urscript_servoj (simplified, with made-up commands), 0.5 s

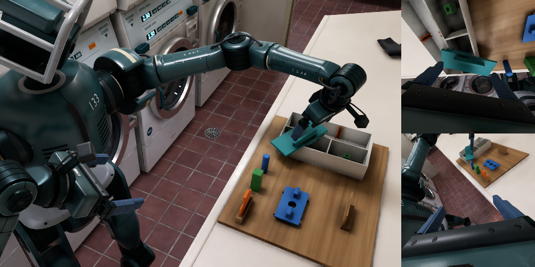R joints 69 37 -26 123 -72 87 10, 345 -62 1306, 5 81 -59, 97 -18 -16, 110. L joints 110 45 -108 53 -87 115 -13, 503 465 1184, -31 20 -93, -29 -95 -11, 110. Torso joints 491. Base. Camera 750 -328 1823, -47 59 -65, 78 63 1
right: servoj([1.1986, 0.6514, -0.4508, 2.1461, -1.2632, 1.5235, 0.1682])
right: rq_move(0)
left: servoj([1.9260, 0.7917, -1.8784, 0.9239, -1.5265, 2.0120, -0.2222])
left: rq_move(0)
set_torso([0.491])
set_base([0.000, 0.000, 0.0000])

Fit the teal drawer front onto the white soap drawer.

right: servoj([1.2001, 0.6507, -0.4503, 2.1449, -1.2621, 1.5242, 0.1685])
left: servoj([1.9196, 0.7709, -1.9028, 0.8985, -1.5184, 2.0081, -0.2403])
set_base([0.000, 0.000, -0.0001])
